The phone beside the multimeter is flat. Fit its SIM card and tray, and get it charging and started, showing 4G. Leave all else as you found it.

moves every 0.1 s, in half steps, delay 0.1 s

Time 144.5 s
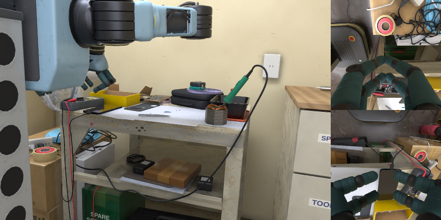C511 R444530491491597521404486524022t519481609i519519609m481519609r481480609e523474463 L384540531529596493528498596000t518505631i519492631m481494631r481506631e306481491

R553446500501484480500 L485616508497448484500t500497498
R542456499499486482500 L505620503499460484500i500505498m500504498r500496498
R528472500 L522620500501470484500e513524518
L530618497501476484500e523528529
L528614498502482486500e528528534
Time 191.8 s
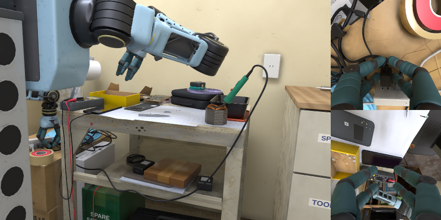C511 R466518513455589506487500401028t519478631i519522631m481521631r481478631e530498451 L379601555498600503422500438002t519511630i519492628m481483632r481518631e335527494

Lt500501500i500497501m500509497r500493498
Lt500501500i500497501m500508498r500494499
Lm500507498
Lt500501501r500495499
L498498500i500498501
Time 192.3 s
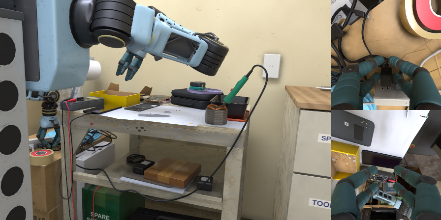C511 R466518513455589506487500401028t519478631i519522631m481521631r481478631e530498451 L379601555498600503422500438007t519512630i519489630m481483632r481519632e335527494

L498500502
Lt500502500i500496501m500502499r500495499
L498500502500502500500t500502500i500496501r500494499
Li500495501m500503498
L498498502m500505498r500493498
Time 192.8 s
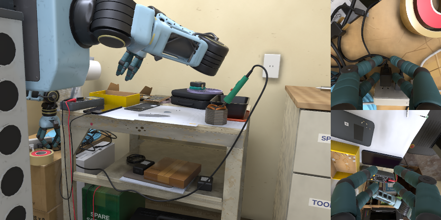C511 R466518513455589506487500401028t519478631i519522631m481521631r481478631e530498451 L378601555498600503421500438012t519515631i519486631m481481632r481518632e335527494

Lm500506498
Lm500507498r500493498
Lr500493498
Lm500508498r500492498
Lm500509497
hold
Li500500501m500510497r500491497
L497500496m500511497
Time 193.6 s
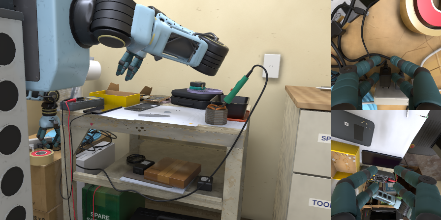C511 R466518513455589506487500401028t519478631i519522631m481521631r481478631e530498451 L378601556498600503421500438015t519515631i519484631m481481632r481517632e335527494

hold
L497500496500498502500m500512496r500490496
hold
Li500500499m500513495r500489496
Lm500514495
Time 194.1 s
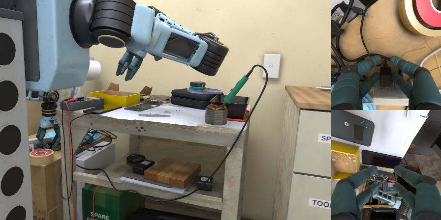C511 R466518513455589506487500401028t519478631i519522631m481521631r481478631e530498451 L378601555497600503422500438015t519515631i519484632m481482632r481517632e335527494

Li500500499r500488496
Lm500514495
Lm500515495
Lr500487495
L500498500m500516494
Lr500486495
Lm500517494
L500498500r500485495
hold
Lm500518493r500484494
hold
Li500500501m500518493r500483494
L500500500m500519493
Lr500482493
L500500502
L498498502m500520492r500481493
